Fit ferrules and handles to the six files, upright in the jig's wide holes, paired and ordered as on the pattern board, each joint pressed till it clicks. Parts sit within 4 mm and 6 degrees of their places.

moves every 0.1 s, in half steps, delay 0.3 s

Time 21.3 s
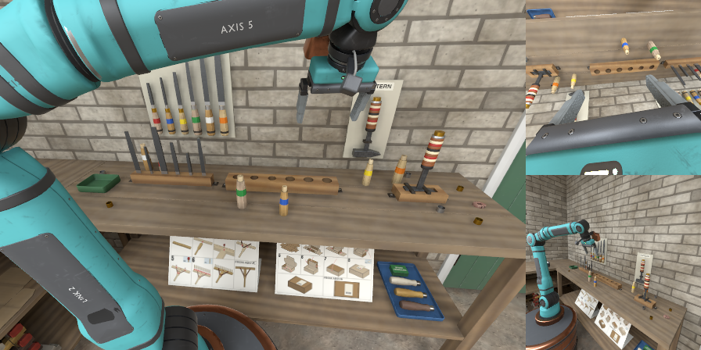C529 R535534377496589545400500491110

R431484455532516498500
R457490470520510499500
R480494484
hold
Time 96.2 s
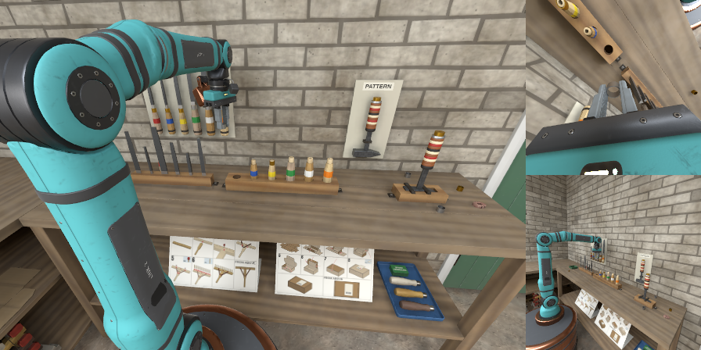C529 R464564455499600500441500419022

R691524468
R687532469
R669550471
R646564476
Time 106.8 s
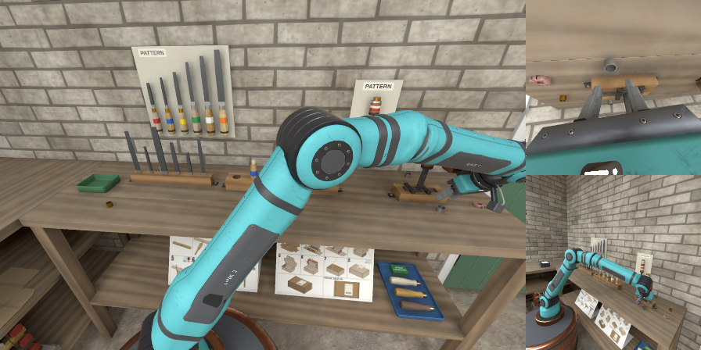C529 R649610409491582556401500484042

R498522500
R498540500
R498550500
R496550497
R496544497
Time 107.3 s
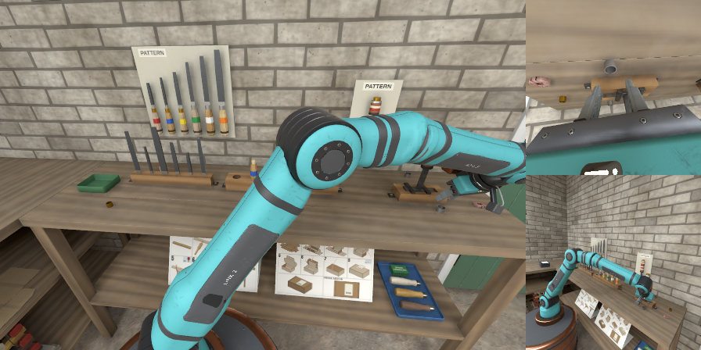C529 R649611409491583556401500484042

R498528498
R498516498
hold
R498500498500500500460
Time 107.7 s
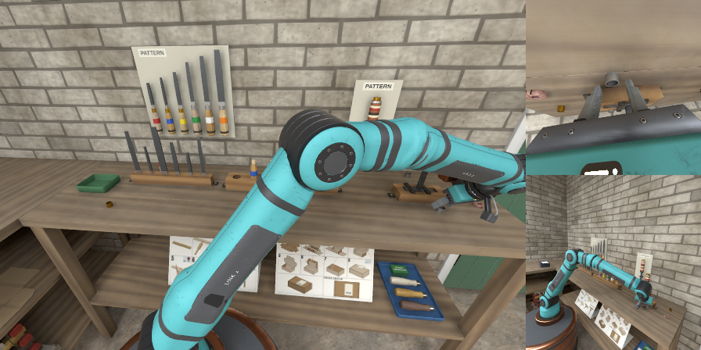C529 R649619409491582556401500484042

R498498498500500500460
R498498500500500500468
hold
hold
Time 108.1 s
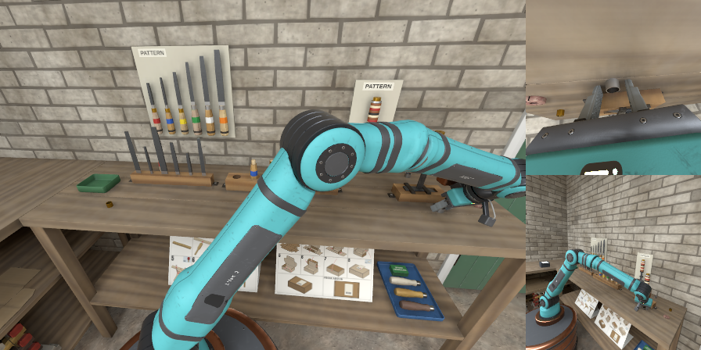C529 R649621409491583556401500484032

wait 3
R500498500
hold
hold
R498484500
R498466498
R498428498
R498396498
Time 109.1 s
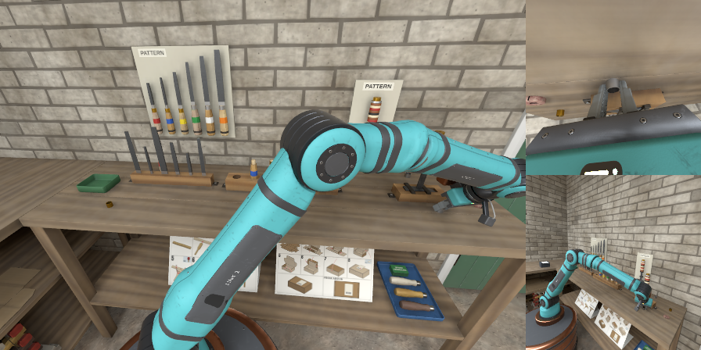C529 R649621409491583556401500484022

R496368499
R492352501
R477350506
R458356511
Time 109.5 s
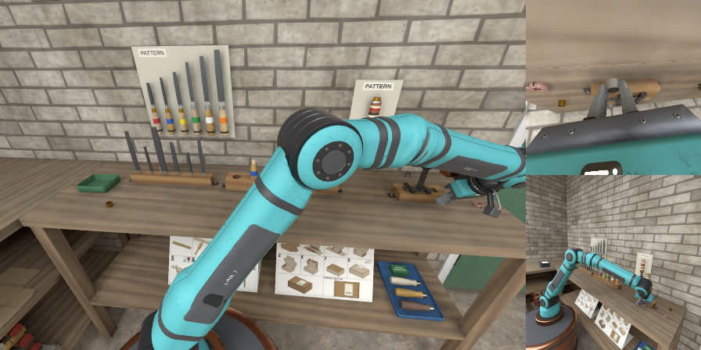C529 R649614409491583556401500484022

R427374523
R400396530
R376428539
R363456543
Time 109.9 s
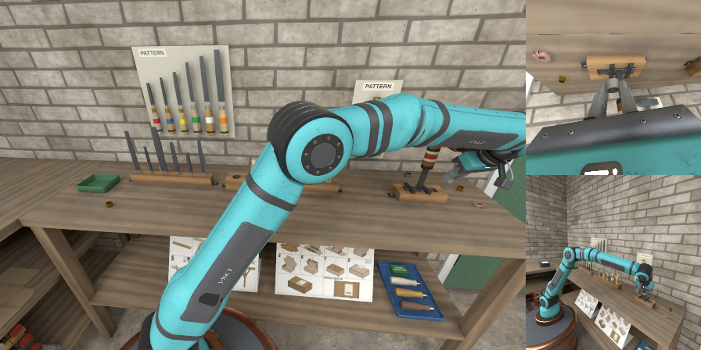C529 R646590410491583556401500484022

R355478546
R353492547
R353498547
R353500547
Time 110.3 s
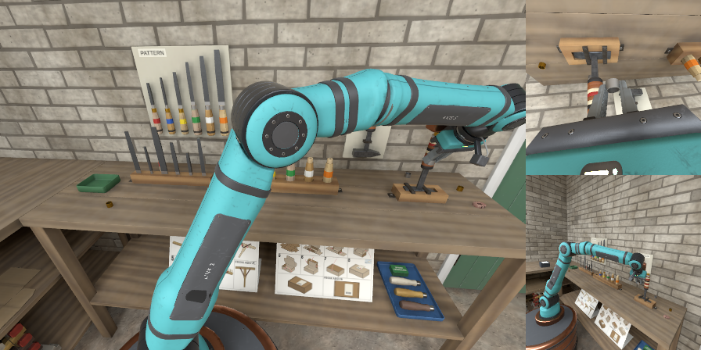C529 R628579416491583556401500484022

R351500547
R351500547
R351500547
R351500547
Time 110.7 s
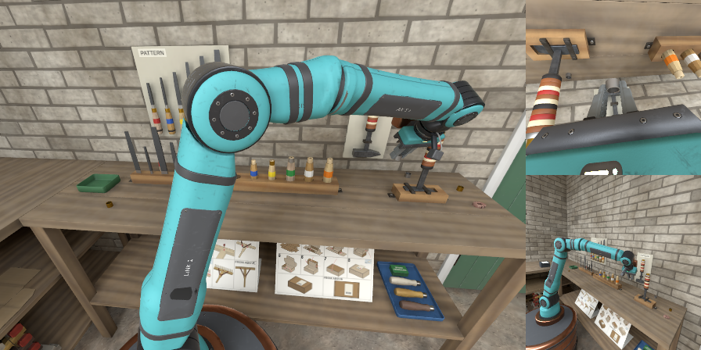C529 R606579424491583556401500484022

R351500545
R351500545
R351500545
R353500547
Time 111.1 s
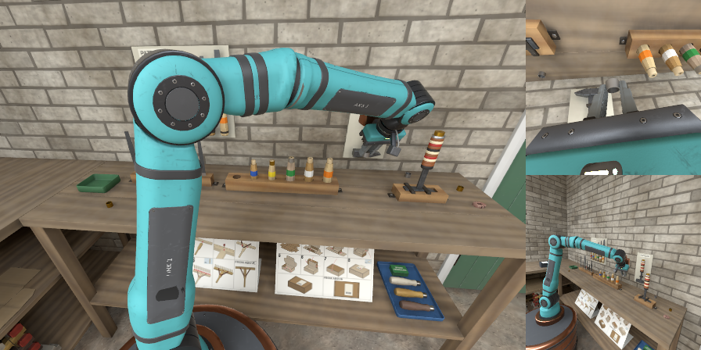C529 R583579432491583556401500484022

R357500546
R365500543
R391500533
R421498524
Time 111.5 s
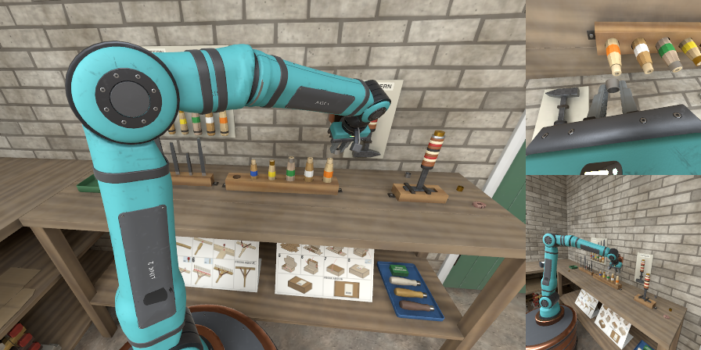C529 R561580439491583555401500484022

R453498513
R475496504
hold
hold
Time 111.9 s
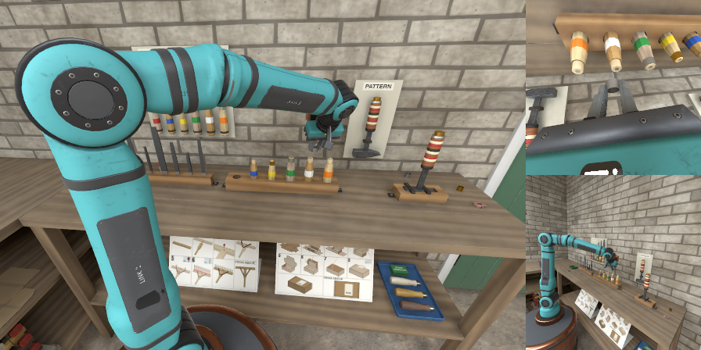C529 R545580445491583556401500484022

hold
R498498498
hold
hold
hold
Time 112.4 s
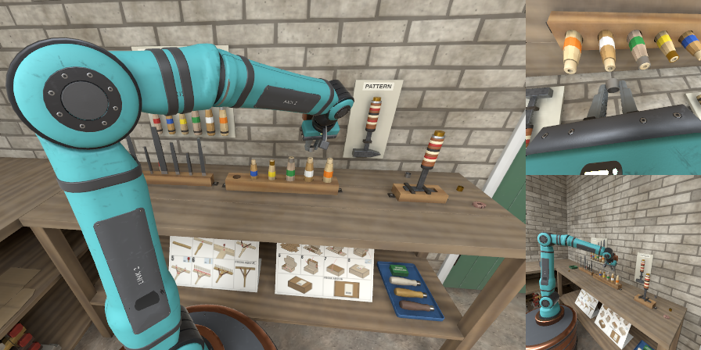C529 R543580445491583556401500484022

hold
R498496498
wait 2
R499508496
R499522496
R499530496
R499530496
R499526496
R498524498
R498522498
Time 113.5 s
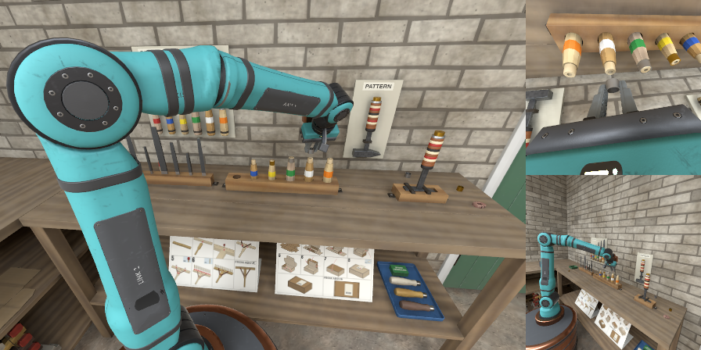C529 R543583445491583556401500484022

R500518498
R498512498
hold
hold
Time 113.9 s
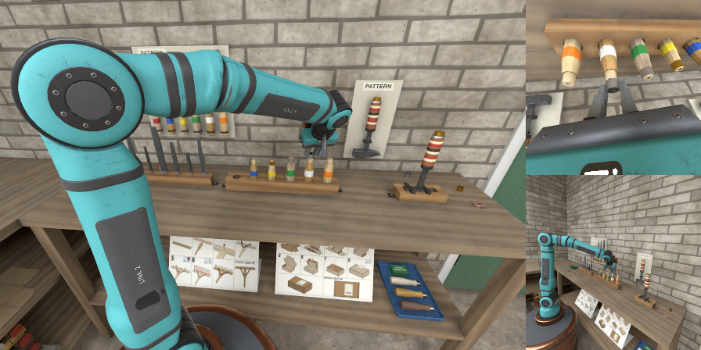C529 R543587445491583556401500484022

hold
hold
R500502498
R500506498
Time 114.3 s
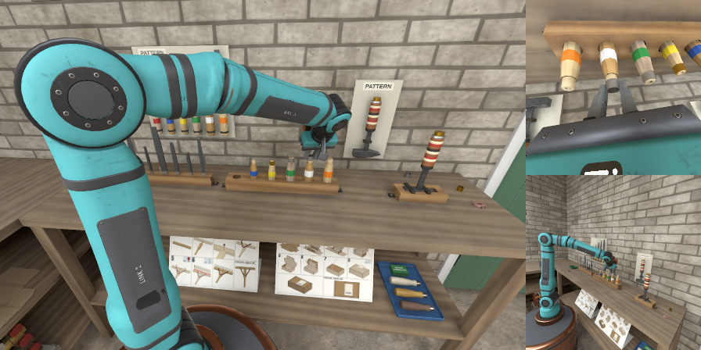C529 R543589445491583556401500484022

R500508498
R498510498500500498513
hold
hold
hold
